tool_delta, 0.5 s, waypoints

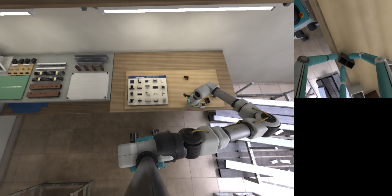R 366 1086 351, 0 100 0, 75 0 66, 35, tips 0 -24 199, 20 12 199, -21 12 199. Base. Camera 1975, -1 93 36, 100 1 0

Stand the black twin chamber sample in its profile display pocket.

R500500503500500500490t500504500i496498500m504498500 B500500500
